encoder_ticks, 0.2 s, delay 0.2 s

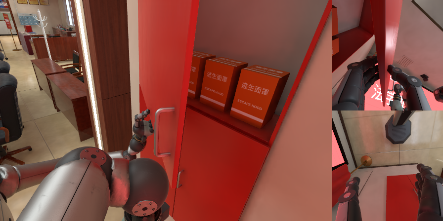R joints 4 145 40 122 -79 66 59, 336 -254 1425, 1 0 -100, 1 100 0, 126, tips 0 -75 145, 23 74 147, 0 74 147, -23 74 147. L joints 55 24 -54 83 49 46 -131, 617 83 1527, -1 -38 92, -87 46 18, 7, tips 0 7 144, 23 -18 146, 0 -18 147, -23 -19 146. Torso joints 867. Camera 230 -396 1879, 62 62 -48, 73 -68 6
2097,3699,2499,3431,1147,2799,2715,126,0,-75,145,23,74,147,0,74,147,-23,74,147,2671,2316,1436,2989,2603,2568,560,7,0,7,144,23,-18,146,0,-18,147,-23,-19,146,867

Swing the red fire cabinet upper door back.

2097,3699,2499,3430,1147,2799,2714,126,0,-75,145,23,74,147,0,74,147,-23,74,147,2729,2205,1434,2799,2604,2576,482,0,0,-3,139,23,-12,144,0,-12,144,-23,-16,144,867
